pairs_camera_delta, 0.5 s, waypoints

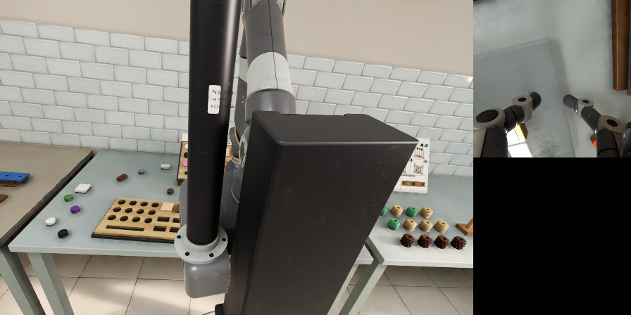R -8 160 998, -11 84 53, 23 -49 84, 33, tips 0 -29 175, 30 124 157, 0 27 178, -30 124 157. Base. Camera 689, 11 -87 -48

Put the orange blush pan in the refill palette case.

position x=+201 y=+28 z=-3 rotation rx=-1.2 ry=+8.9 rz=+4.9 grip=+1 thumb thumb_x=+0 thumb_y=+0 thumb_z=+0 index index_x=+0 index_y=+0 index_z=+0 middle middle_x=+0 middle_y=+1 middle_z=+0 ring ring_x=+0 ring_y=+0 ring_z=+0 | base forward=+0 left=+0 turn_left=+0.0
